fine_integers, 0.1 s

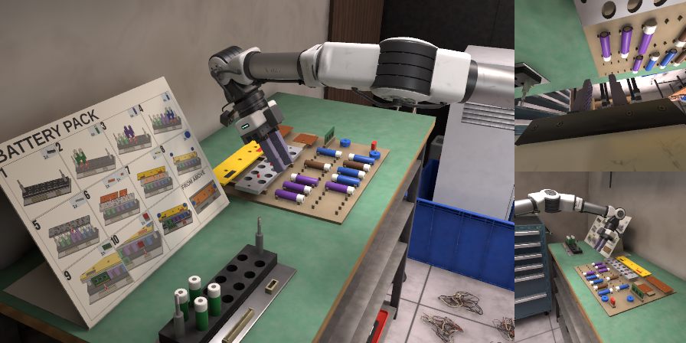R 794 35 106, -54 4 -84, -7 -100 -1, 31. Base. Camera 503 918 557, 33 -83 -45, -93 -37 0
79439,3454,10578,-29842,946,8841,3091,0,0,0

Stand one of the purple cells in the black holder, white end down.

79818,1707,9050,-29809,1385,9113,3091,0,0,0
